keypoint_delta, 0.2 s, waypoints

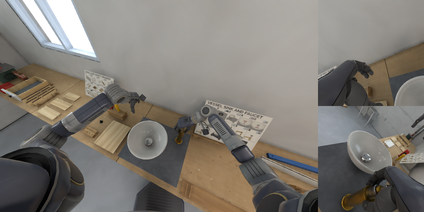R 155 659 338, 0 100 0, -100 0 5, 31, tips 15 23 124, 24 69 126, 7 70 126, -10 41 56, -22 42 51. L -148 505 431, 0 100 0, -12 0 -99, 69, tips 15 -5 125, 24 -88 126, 6 -88 125, -10 -40 66, -21 -39 60. Base. Camera 1679, 0 76 65, 100 0 0

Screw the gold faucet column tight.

R500500500473501475529501525t506542482i497476492m499478491r499502499l500501500 L500500500500500495501500504t500500500i500500500m500499500r500500500l500500500 B500500500
